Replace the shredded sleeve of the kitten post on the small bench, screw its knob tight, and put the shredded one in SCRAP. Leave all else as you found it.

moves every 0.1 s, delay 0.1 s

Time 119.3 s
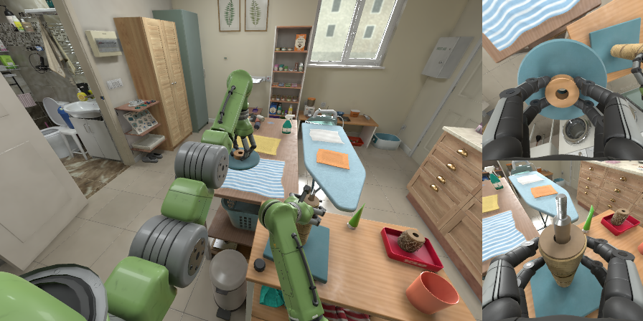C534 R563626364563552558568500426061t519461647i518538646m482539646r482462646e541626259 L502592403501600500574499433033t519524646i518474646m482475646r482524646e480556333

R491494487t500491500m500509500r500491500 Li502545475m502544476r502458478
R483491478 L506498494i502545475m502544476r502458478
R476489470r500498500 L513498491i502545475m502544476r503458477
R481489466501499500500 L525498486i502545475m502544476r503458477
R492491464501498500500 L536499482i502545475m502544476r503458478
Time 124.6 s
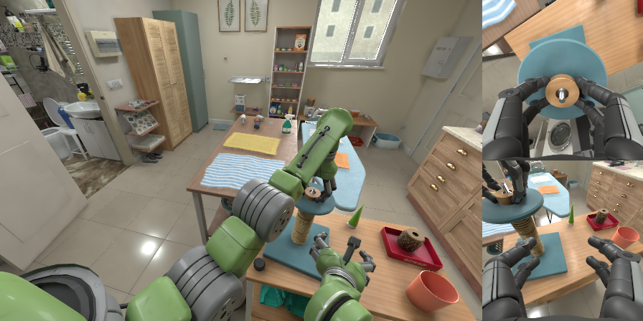C533 R568618319551550570581500441080t519452647i518548646m482548646r482452646e553631214 L564609366500600500572500431037t519526646i518473646m482473646r482526646e512569313

L498501499501504500500t500502500i500499500m500498500r500502500
L498499499500503500500t500506500i500494500m500494500r500507500
L499492499t499513500i500488500m500488500r500514500
L499482499t499510500
L498471499i500495500m500494500r500507500
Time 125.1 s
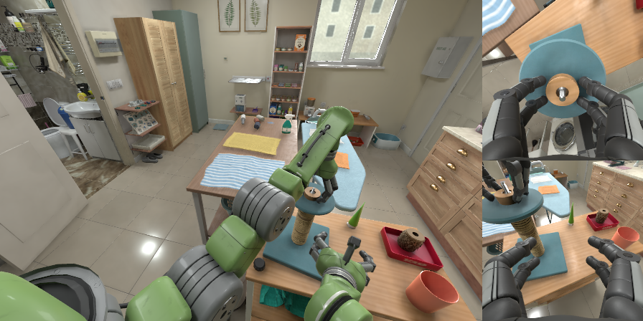C534 R568618318551550570581500441080t519452647i518548646m482548646r482452646e552631214 L564607366500600500569500427055t519535646i518464646m482465646r482535646e512568313

L495468500r500501500
L490476504r500499501
Re499499501 L483488510e493494508
Re500498501 L472499519e488505512
L463506526
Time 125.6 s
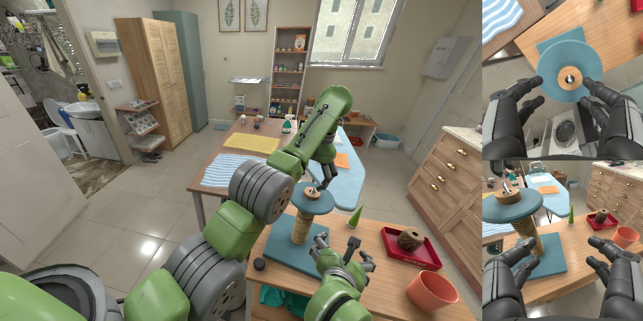C533 R568618319551550570581500441080t519452647i518548646m482548646r482452646e552631215 L559596369500600500569500427061t518538646i518461646m482462646r482538647e510558315

L458510529
L455514528
L456522522
L459529515
L464537506
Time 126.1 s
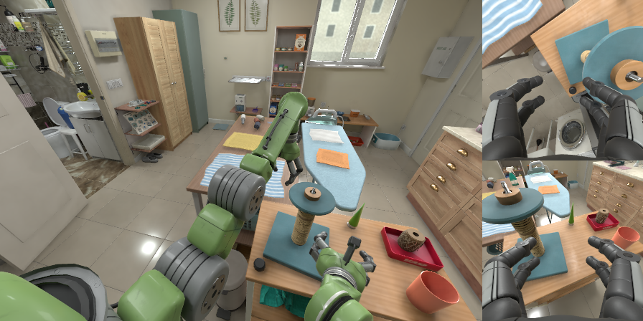C534 R568618318551550570581500441080t519452647i518548646m482548646r482452646e553631214 L537605384500600500569500427061t518538646i518461646m482462646r482538647e499565321

L470543498500499500500
L475546491
L479547485
L483547478
L487545472e487535472
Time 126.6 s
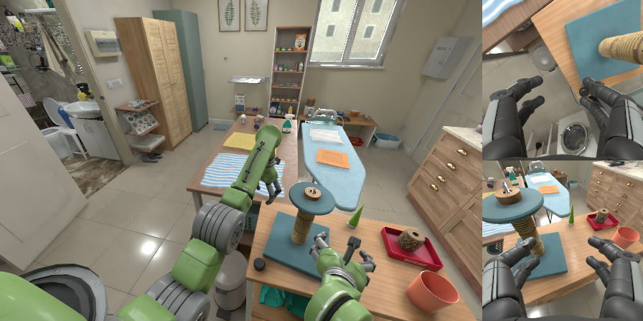C534 R568618318551550570581500441080t519452647i518548646m482548646r482452646e553631214 L523629381501600501569500428061t518538646i518461646m482462646r482538647e489587316

Re500498500 L491543466e488533469
Re499503502 L494540462e494518483
L497537458499499501500
L498534456
L499534455
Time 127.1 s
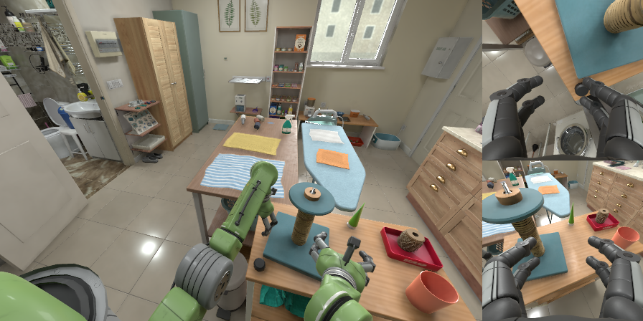C533 R568618319551550570581500441080t519452647i518548646m482548646r482452646e553632214 L519651362500600501570501429061t518538646i518461646m482462646r482538647e481604299

L499533457
L499528463
L500523471
L500515481
L499508489
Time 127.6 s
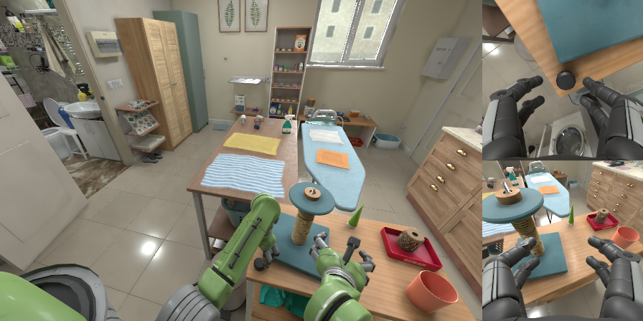C533 R568618319551550570581500441080t519452647i518548646m482548646r482452646e553632215 L519666343500600501570501429061t518538646i518461646m482462646r482538647e474615282

hold
L499501498500499500500
hold
hold
hold
L500499499
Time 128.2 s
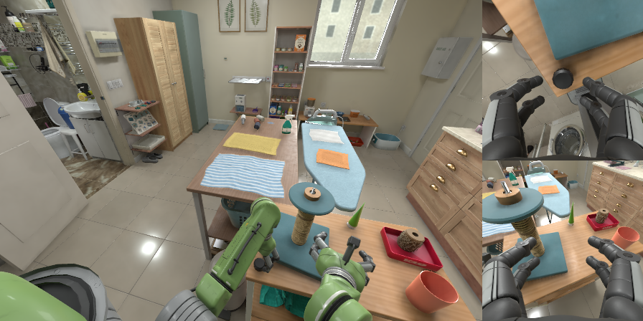C533 R568618319551550570581500441080t519452647i518548646m482548646r482452646e553632215 L519668341500600500571500429061t518538646i518461646m482462646r482538647e473616280

L501499500
hold
hold
hold
L500505499t500497501i500503501m500503501r500496500
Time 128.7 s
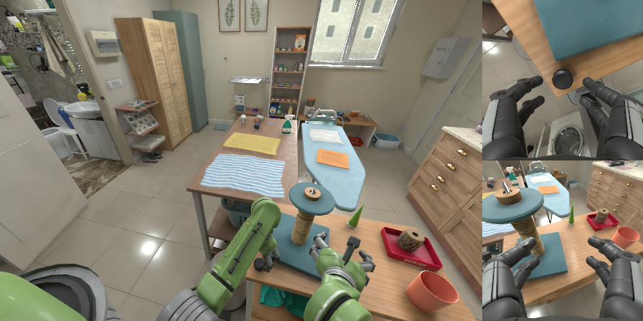C533 R568618319551550570581500441080t519452647i518548646m482548646r482452646e553632215 L519668341500600500571500429061t518538646i518461646m482462646r482538647e473616280

L500511500t500495501i500505501m500505501r500495500
Re500499500 L500516501t500495500i500505500m500505500r500495500e500512501
L500519500t500495500i500505500m500505500r500495500
L500520499t500496499i500506499m500506499r500494499
L500517499t500486497i500520495m500520495r500480495
